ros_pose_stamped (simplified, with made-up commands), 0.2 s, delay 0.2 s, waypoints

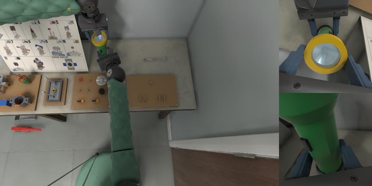R 805 5 50, 82 45 -34, 48 -88 0, 49. L 804 4 169, 0 0 -100, -20 98 0, 74. Camera 332 -200 789, 31 -1 -95, 5 -100 2
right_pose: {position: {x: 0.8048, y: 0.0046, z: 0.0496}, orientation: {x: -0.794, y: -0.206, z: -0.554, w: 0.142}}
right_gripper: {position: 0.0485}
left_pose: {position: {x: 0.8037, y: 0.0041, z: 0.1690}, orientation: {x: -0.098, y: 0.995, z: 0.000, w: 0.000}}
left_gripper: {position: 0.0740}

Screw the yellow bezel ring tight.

right_pose: {position: {x: 0.8042, y: 0.0060, z: 0.0509}, orientation: {x: -0.790, y: -0.214, z: -0.556, w: 0.147}}
right_gripper: {position: 0.0360}
left_pose: {position: {x: 0.8039, y: 0.0042, z: 0.1690}, orientation: {x: -0.092, y: 0.996, z: 0.001, w: 0.000}}
left_gripper: {position: 0.0840}
